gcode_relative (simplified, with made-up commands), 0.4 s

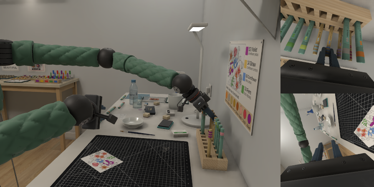R 711 -7 202, -2 94 -34, 1 -34 -94, 28. L 1150 223 138, 71 1 -71, -2 100 0, 14. Base. Camera 997 -750 457, -18 96 -22, 98 19 0

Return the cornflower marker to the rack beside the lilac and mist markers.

T2 G91 G1 X0.1 Y-0.8 Z0.1 A0.0 B0.0 C0.0 S28.5
